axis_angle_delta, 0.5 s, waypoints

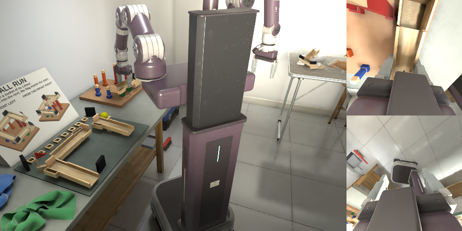R 89 -436 220, 0 0 -100, -93 -36 0, 94. L 542 204 84, 0 1 -100, -71 -70 0, 55. Base. Camera -828 463 690, 79 -33 -52, -39 -92 0

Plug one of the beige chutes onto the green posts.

left position: 0.1 0.0 -0.1; rotation: 0.68 0.73 -0.03 0.1; gripper: 7.0
